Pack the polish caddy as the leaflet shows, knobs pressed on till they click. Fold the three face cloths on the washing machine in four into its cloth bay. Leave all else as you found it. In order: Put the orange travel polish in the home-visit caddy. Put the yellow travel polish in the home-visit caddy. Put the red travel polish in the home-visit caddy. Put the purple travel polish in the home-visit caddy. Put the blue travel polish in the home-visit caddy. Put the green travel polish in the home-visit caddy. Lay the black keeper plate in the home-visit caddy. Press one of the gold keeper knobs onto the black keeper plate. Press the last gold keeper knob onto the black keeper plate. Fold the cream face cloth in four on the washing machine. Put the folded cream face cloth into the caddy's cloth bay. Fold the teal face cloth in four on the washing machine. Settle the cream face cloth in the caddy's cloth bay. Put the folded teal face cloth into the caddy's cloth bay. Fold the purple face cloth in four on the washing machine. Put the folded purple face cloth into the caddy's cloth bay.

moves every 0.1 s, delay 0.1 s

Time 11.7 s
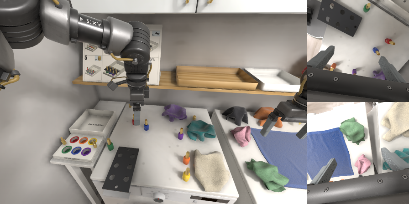C534 R610591329500600500400500509110e564490293 L479588353492600501490498600110e437499312 E506534

L504501490500521501500
L504501491499521501500
L503501491499520501500
L503501491499519501500
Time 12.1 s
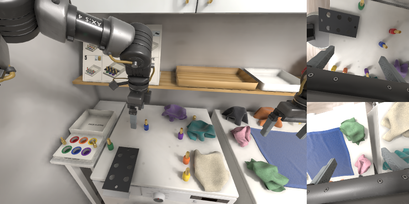C534 R610591329500600500400500509110e564490293 L481588349491600503519499598110e438496310 E506534

L503501494500512501500
hold
hold
hold
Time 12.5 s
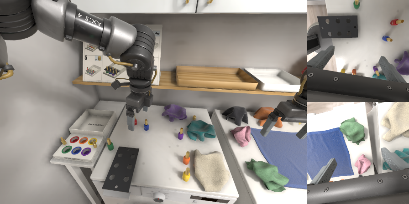C534 R610591329500600500400500509110e564490293 L482588347490599504536500593110e439495309 E506534

L506503497501508500495
L512507492503516500491
L517509489504520501500
L517509490505520501495e513496495
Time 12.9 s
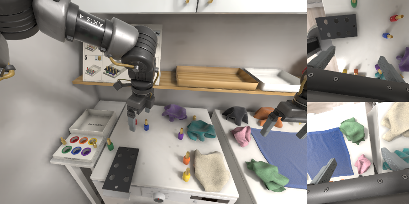C534 R610591328500600500400500509110e564490293 L484590345491599506545498589101e441494309 E506534

L517509490504521501500
L516509490504521501496
L517509490504520501500
L517509491504520500495
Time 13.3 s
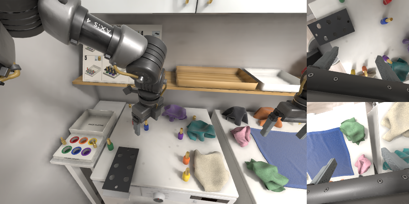C534 R610592329500600500400500509110e564490293 L491594341492599514568495573092e445494307 E506534

L517509490504520500500
L517509490504520501495
L517509490504520501500e514499495
L518509490504521500496
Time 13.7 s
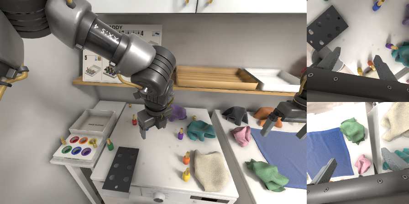C534 R610592329500600500400500509110e564490293 L498597338496598522586492551082e450494306 E506534

L518509490505521500500
L518509489505520501495
L517509489504520501500
L517509489504520501495
